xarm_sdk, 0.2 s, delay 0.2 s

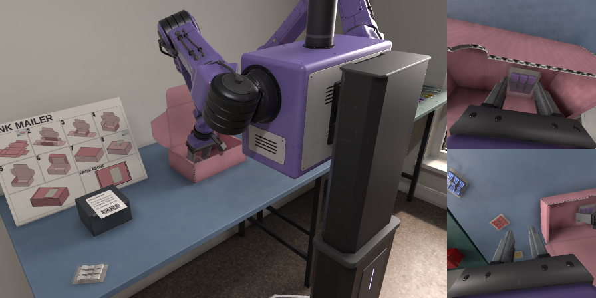R 438 -212 172, 18 0 -98, 0 100 0, 32. L 508 35 32, 34 0 -94, 1 100 0, 55. Base. Camera -419 670 650, 69 -56 -46, -65 -76 -3
right.set_servo_cartesian([438.2, -211.6, 172.3, -179.9, 10.2, 180.0])
right.set_gripper_position(290)
left.set_servo_cartesian([507.8, 34.5, 32.3, 179.7, 20.0, 179.4])
left.set_gripper_position(498)
base.move(0.0, 0.0, 0.0)

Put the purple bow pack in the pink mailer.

right.set_servo_cartesian([438.5, -211.8, 172.1, -179.9, 10.2, 179.9])
left.set_servo_cartesian([507.5, 35.6, 21.9, 179.8, 20.0, 179.4])
left.set_gripper_position(633)
